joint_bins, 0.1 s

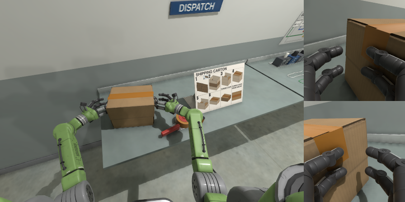R joints 7 -16 59 56 88 -62 44, 662 -81 146, 72 67 -16, 66 -74 -13, 33, tips 19 -24 146, 18 26 147, -18 26 146, -18 -21 146. L joints 28 -16 61 52 99 -75 37, 646 247 146, 82 -55 -13, -55 -83 8, 36, tips 18 26 146, 18 -26 147, -18 -26 147, -18 19 145. Torso joints 696. Base. Camera 114 -5 695, 70 -5 -72, -7 -100 0

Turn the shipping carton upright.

128 125 139 126 117 119 152 74 128 127 128 128 128 128 128 128 128 128 127 128 128 128 137 126 118 120 149 72 128 128 128 128 128 128 128 128 128 128 128 128 128 128 128 128
